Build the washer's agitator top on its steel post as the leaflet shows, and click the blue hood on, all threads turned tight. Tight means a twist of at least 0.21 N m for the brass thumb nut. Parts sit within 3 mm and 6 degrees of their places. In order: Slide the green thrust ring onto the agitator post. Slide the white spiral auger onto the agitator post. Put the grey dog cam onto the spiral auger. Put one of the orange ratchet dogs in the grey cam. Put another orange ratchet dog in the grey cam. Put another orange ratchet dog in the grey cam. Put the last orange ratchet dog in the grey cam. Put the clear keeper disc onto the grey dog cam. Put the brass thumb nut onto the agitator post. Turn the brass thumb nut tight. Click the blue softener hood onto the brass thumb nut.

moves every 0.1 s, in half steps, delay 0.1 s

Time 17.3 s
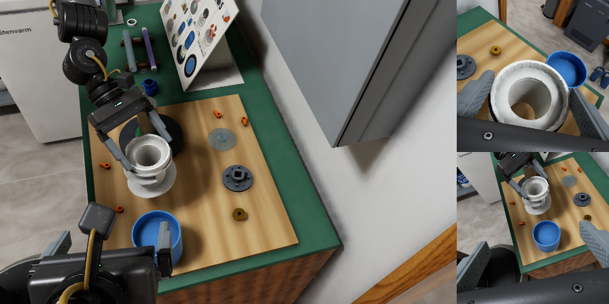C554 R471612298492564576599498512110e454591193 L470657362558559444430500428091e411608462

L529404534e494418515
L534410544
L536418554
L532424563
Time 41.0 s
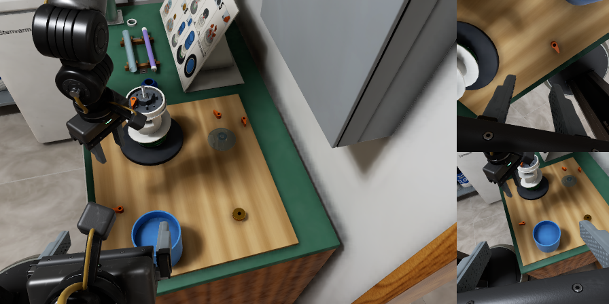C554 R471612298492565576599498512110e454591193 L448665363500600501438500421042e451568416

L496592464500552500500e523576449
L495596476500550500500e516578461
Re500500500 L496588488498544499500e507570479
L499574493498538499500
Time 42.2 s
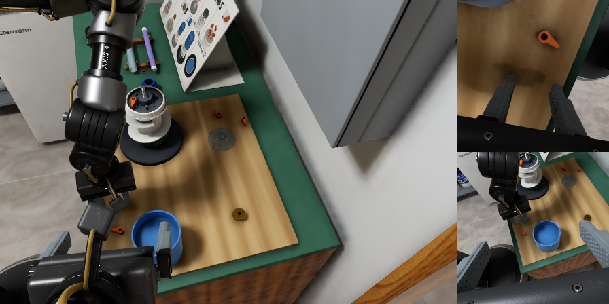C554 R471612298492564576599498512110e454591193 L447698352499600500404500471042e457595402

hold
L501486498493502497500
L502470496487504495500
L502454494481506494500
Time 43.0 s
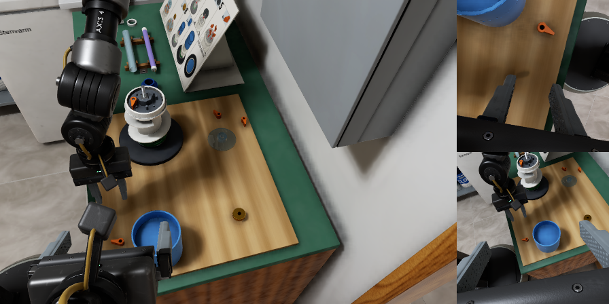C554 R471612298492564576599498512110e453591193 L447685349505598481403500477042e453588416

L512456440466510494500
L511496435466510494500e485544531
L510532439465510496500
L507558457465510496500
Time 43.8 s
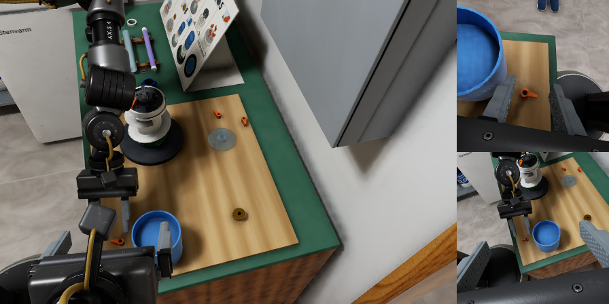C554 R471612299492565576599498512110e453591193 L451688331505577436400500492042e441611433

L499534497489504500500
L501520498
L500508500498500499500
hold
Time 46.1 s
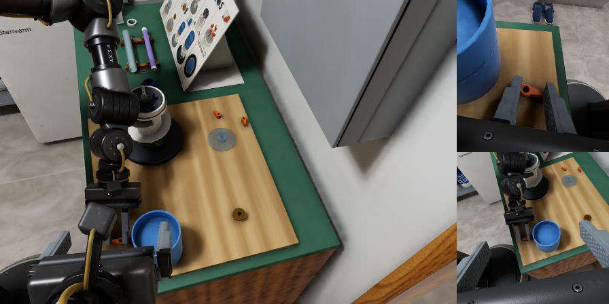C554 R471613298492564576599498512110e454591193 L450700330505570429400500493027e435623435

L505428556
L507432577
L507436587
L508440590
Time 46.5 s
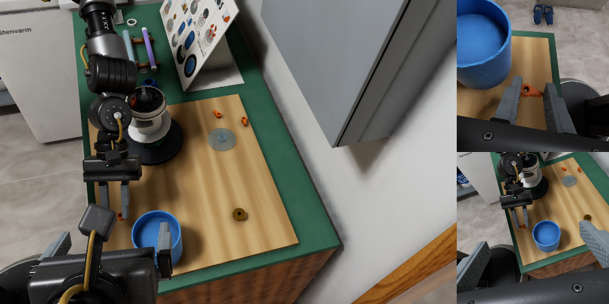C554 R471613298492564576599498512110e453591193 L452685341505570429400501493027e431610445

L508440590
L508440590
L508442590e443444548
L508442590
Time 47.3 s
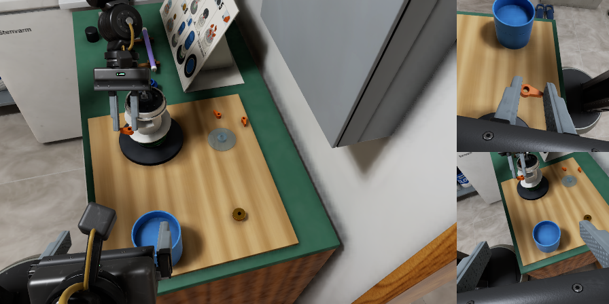C554 R471612298492564576599498512110e453591193 L455659380505570429400501493027e405588468

L510442591
L510448593
L510464591
L508510570500498500500e485494505
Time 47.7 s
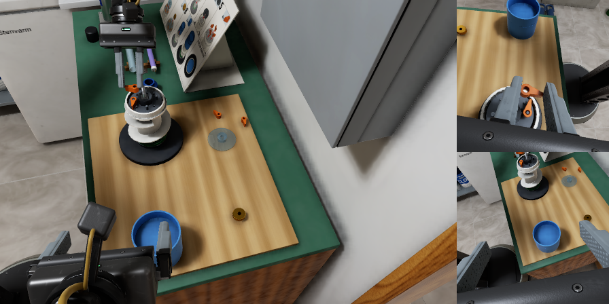C554 R471612298492564576599498512110e453591193 L457646402505570429400501493027e392582473

L505558541
L503568519
L502554505502500501500
L502528501
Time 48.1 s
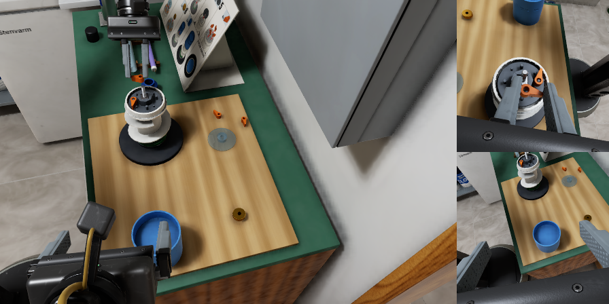C554 R471613299492565576599498512110e453590193 L457654410505570428400500493027e393584473

hold
hold
hold
L498506499
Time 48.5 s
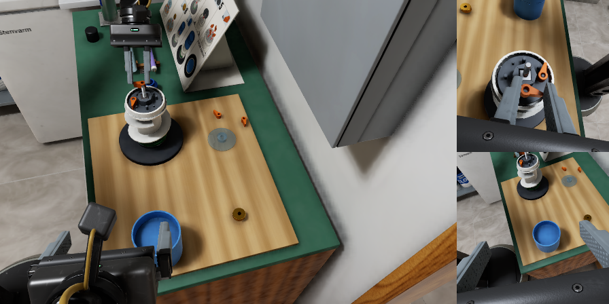C554 R471612298492564576599498512110e453590193 L458658410505570429400500493027e394585472

L498512499500498500500
L500512500
L500508500
L500508500
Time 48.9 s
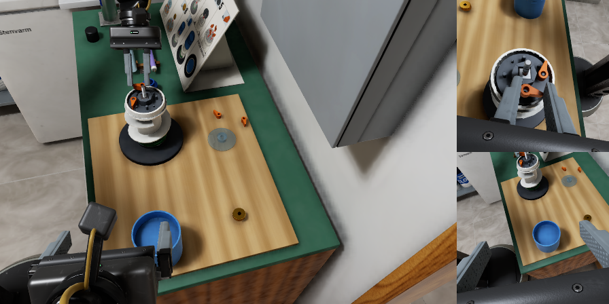C554 R471613299492565576599498512110e453590193 L457660410506570429400500492027e394586472

L500508500
hold
hold
hold
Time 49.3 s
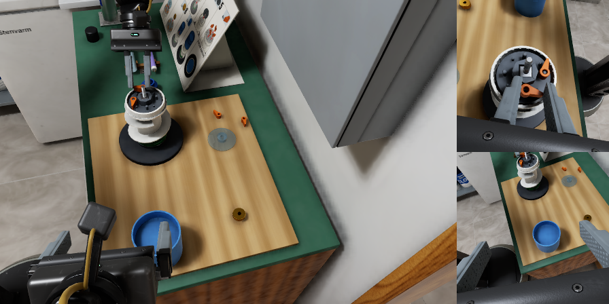C554 R471612298492565576599498512110e453590193 L457661410506570429400500492027e394586472

L498504499
L498510499
L500510500
L502506501500500500510
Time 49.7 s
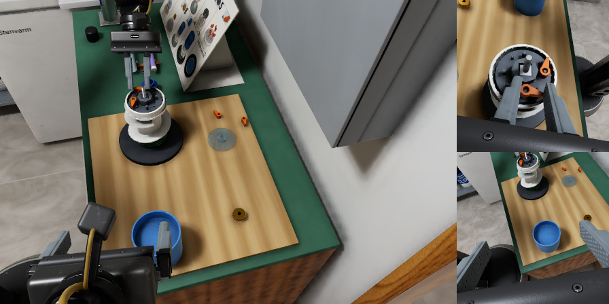C554 R471612298492564576599498512110e453590193 L457663410506570429400500492027e395587472

L500504500500500500508
hold
hold
hold
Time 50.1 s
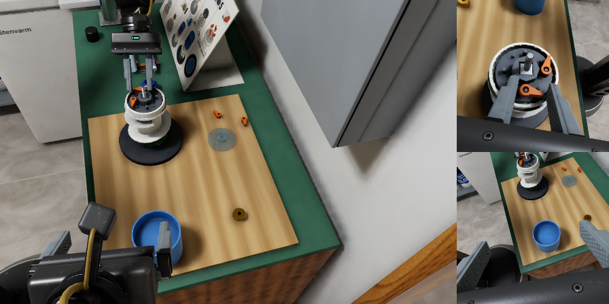C554 R471612298492565576599498512110e453590193 L457663410506570429400500492035e395587472

hold
L500474500500498500500
L503450499502494501500
L508440501506478500500
L513440505510460502500
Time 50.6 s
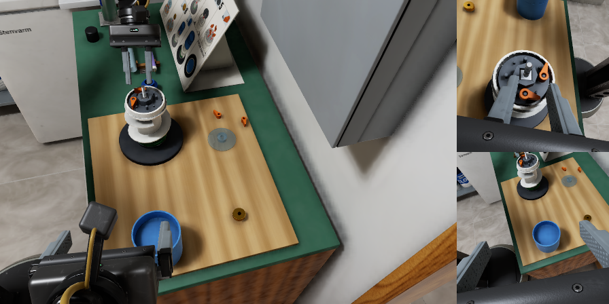C554 R471613299492565576599498512110e453590193 L458657410509571430401500488035e393586473

L520440508511450505500
L530440512511446505503
L545446516513442505500
L556454521512440507500
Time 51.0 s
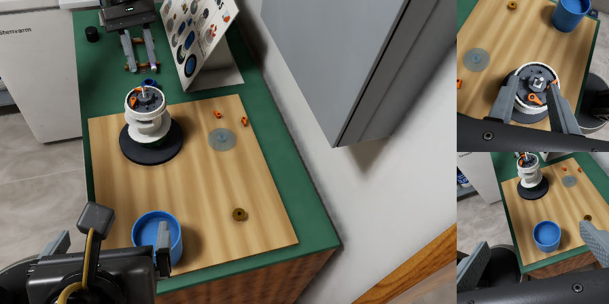C554 R471612299492565576599498512110e453590193 L463644413531577444412500452036e385582475

L566466523511440509500e543468485
L572478525511438511500
L576488527510436513500
L577500529509436515500
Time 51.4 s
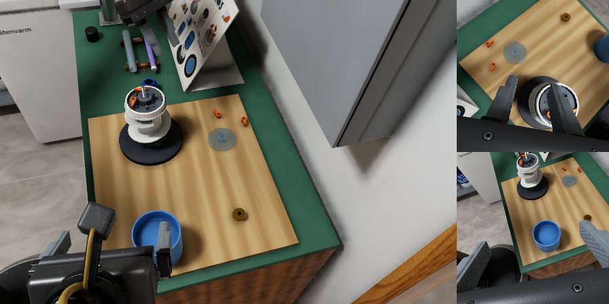C554 R471612298492565576599498512110e453590193 L477637418545584468443500418038e392576473

L577510529507436516503
L573518528507436516500
L567530527504436517500
L559544524502434516500
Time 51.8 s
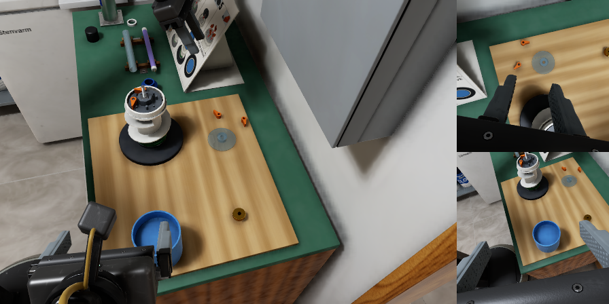C554 R471612299492565576599498512110e453590193 L493640424544590493487499401041e410572464

L547558522501436518500e584506437
L538566518499436517500e579512435
L527574513496436516500
L516576509494436515500
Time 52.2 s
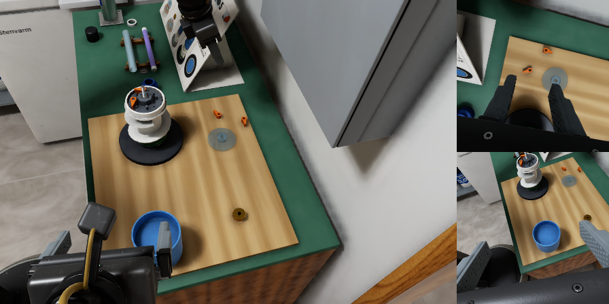C554 R471613298492565576599498512110e453590193 L503652429531595511534499406041e428573451

L506572507495442513500
L503562503494450510500
L499548502495462507500
L498532499496474505500
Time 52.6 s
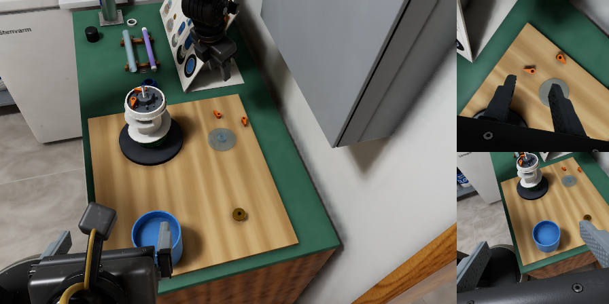C554 R471613298492565576599498512110e453590193 L505666430517597515568500427041e439581441

L498516499
hold
hold
L499500502500500500500
hold
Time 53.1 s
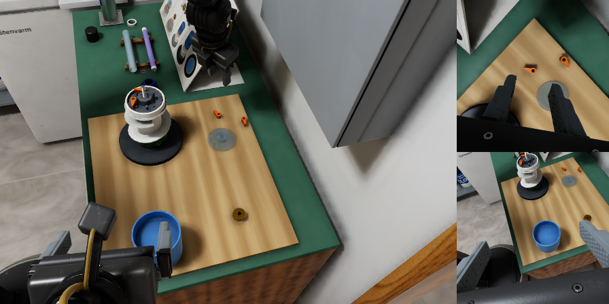C554 R471612298492564576599498512110e453590193 L505669430514598515574500433041e441584438

hold
R500508500e500508500 L498508499e501506498
R500522500e500522500 L498520499e501520498
R500536500e500536500 L500536500e501536498
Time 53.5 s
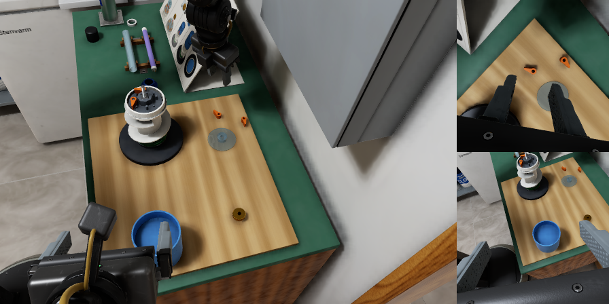C554 R471614298492565576599498512110e453593193 L505670430514598515574500433041e441586438

R500548500e500546500 L502548501e500544500
R500550500e497544497 L500550500e502546501
R500546500e498546499 L500548500e500544500
R498540499e500542500 L500540500e501542498
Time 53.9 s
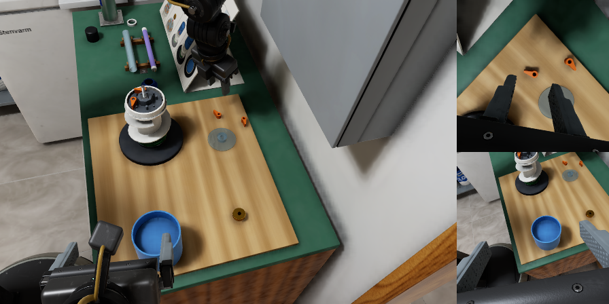C554 R471623299492564576599498512110e453600192 L505680430514598515574500433041e441593438

R498540499e500540500 L500538500e501540498
R500534500e500534500 L500534500e500536500
R500532500e500534500 L500532500e500534500
R500534500e500534500 L500532500e497532501
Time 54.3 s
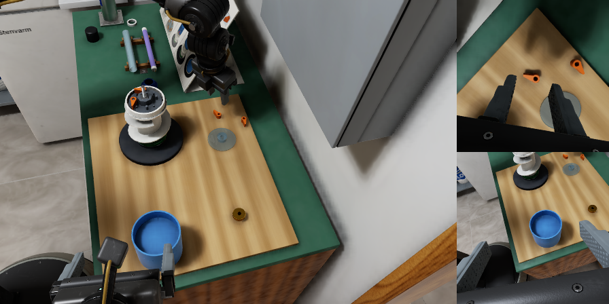C554 R471631298492564576599498512110e453609192 L505688430514598515574500433041e441602438

R500538500e500538500 L498538499e500538500
R500534500e500536500 L498534499e500536500
R500522500e502528501 L500522500e500528500
hold
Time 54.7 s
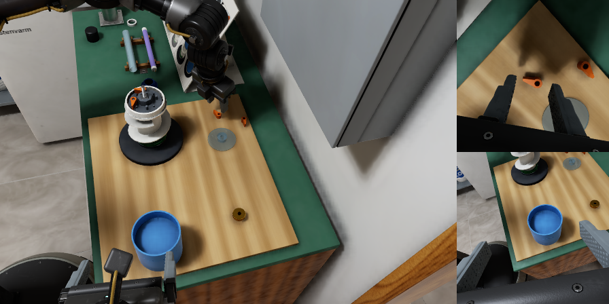C554 R471639298492564576599498512110e453616193 L505696430514598515574500433041e441610438

hold
hold
hold
hold
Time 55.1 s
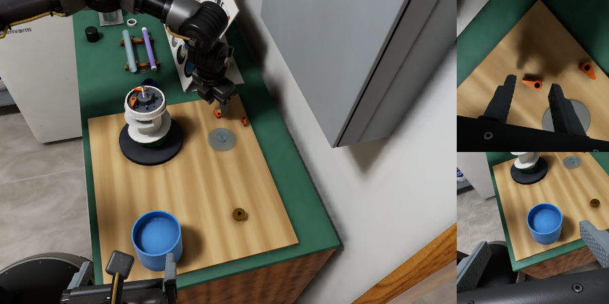C554 R471640298492564576599498512110e453618193 L505696430514598515574500433041e441611438

L502516501
L504528502500502500500
L504532502
L501526503
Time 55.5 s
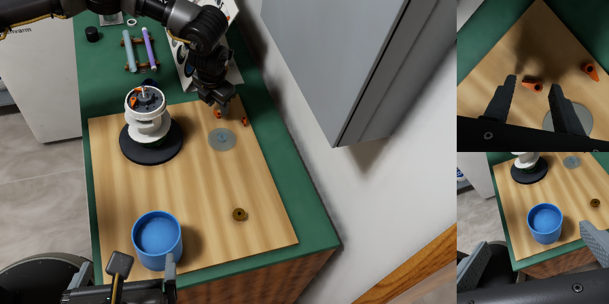C554 R471640298492564576599498512110e453618193 L505700430514598515573500432041e442614437

L500516500
hold
hold
L500500500500500500460
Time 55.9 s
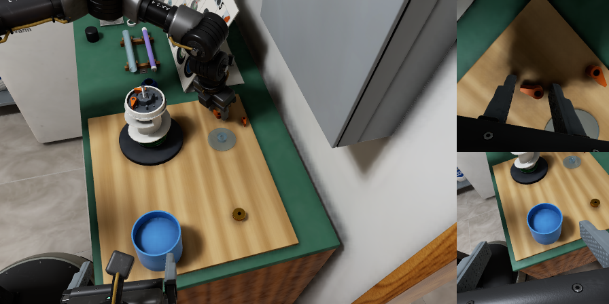C554 R471640298492565576599498512110e453618193 L505703430514598515573500432041e442615437

hold
hold
hold
hold
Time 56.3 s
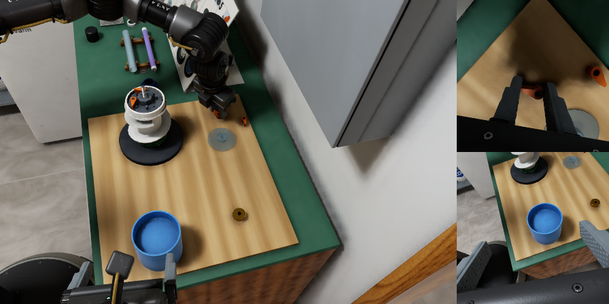C554 R471640298492564576599498512110e453618193 L506703430514598515573500432028e442615437

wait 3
L500476500
L498452499500504500500
L495430496500514500500e492446510
L490418494502524501500e483424515
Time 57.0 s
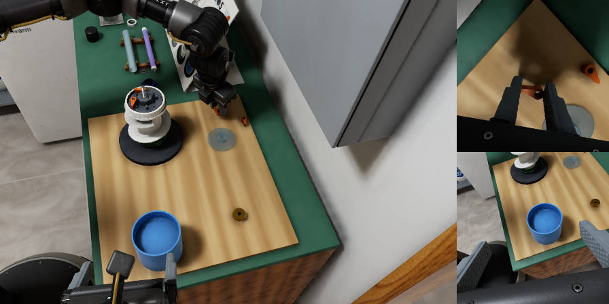C554 R471640298492565576599498512110e453618193 L506698430514598515573500431027e441612438

L481410488500530500500e475414518
L466410482500532500500e467414521
L452418474499534502500e459426526
L442424468499534502500e455428525
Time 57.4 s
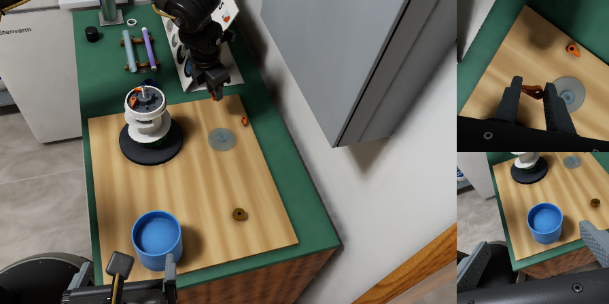C554 R471640298492564576599498512110e453618193 L501680427518598512557500418027e436595442

L431438463499534502500e453438526
L422446457499534502500e452452528
L419456456499534502500e454466527
L419458454499534502500e456470523
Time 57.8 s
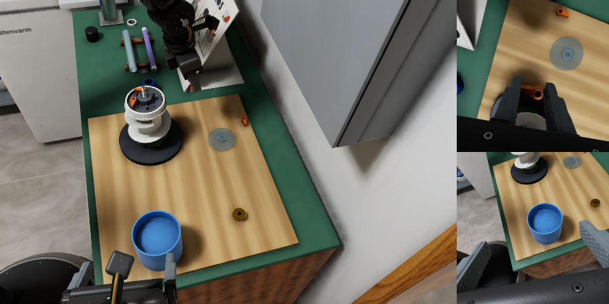C554 R471640298492564576599498512110e453618193 L487666419520598508534500406027e426582448

L424464458499532502500e460462514
L436472465499526502500e466464508
L458492476499518502500e480482507
L479514487499510502500
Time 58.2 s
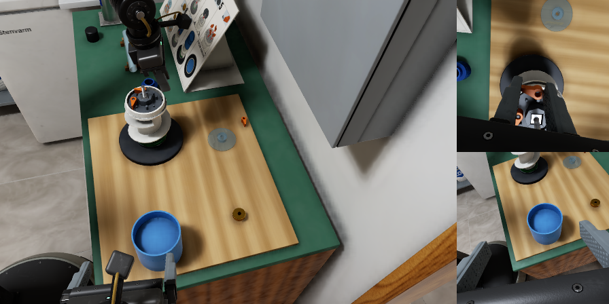C554 R471640298492564576599498512110e453618193 L470658410521598503511500401027e416574452

L495516496
hold
hold
hold
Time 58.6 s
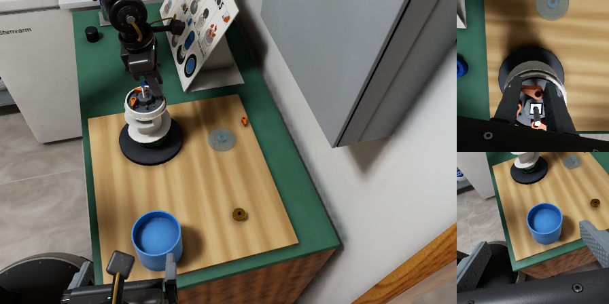C554 R471640299492565576599498512110e453618193 L469660409520598502508500400027e416575452

hold
hold
L500506500
L500512500
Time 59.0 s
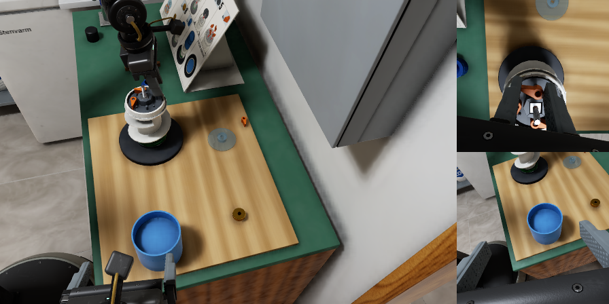C554 R471640298492564576599498512110e453618193 L469660409521598502508500400027e416575452

L500512500
L500510500
L500508500
L497508501
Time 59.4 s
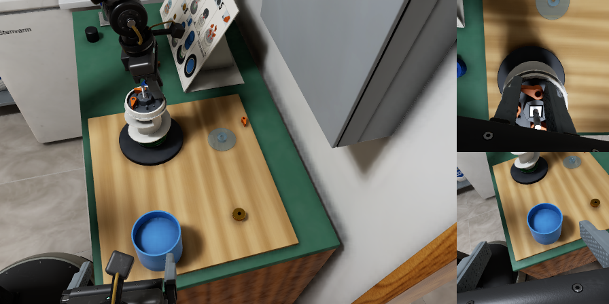C554 R471640298492564576599498512110e453618193 L469662409520598502508500400027e417577452

hold
L500502500
hold
hold
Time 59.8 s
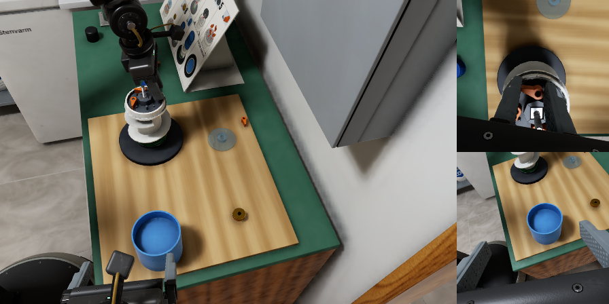C554 R471640298492565576599498512110e453618193 L469663409520598502508500400027e417577452

L500504500
L500508500
L500510500
L500508500500500500510
L500504500500500500508
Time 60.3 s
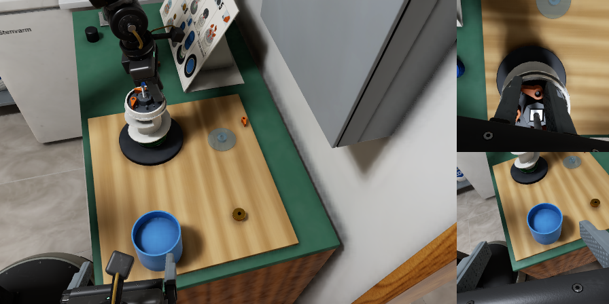C554 R471640298492565576599498512110e453618193 L469665409520598502508500400027e418578452

hold
hold
hold
hold
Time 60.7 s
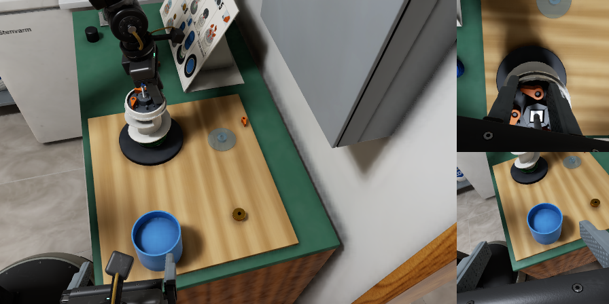C554 R471640298492564576599498512110e453618193 L469665409520598502508500400035e418578452

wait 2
L502476501500498500500
L504458502500492500500
L516468504499472502500
L529494508498452506500
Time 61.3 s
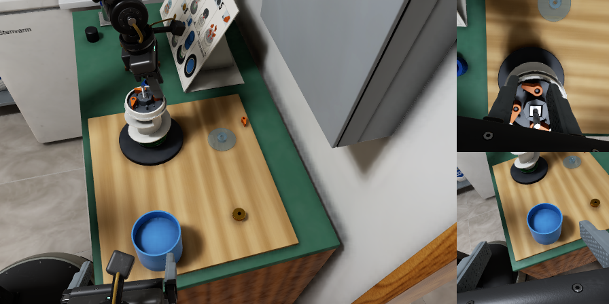C554 R471640298492565576599498512110e453618193 L470660410520598503513500401035e417576452

L539514512499440508500e540498465
L540522512497434507503e543504464
L539522511495432507500e539510468
L537524511495432507500e540520471
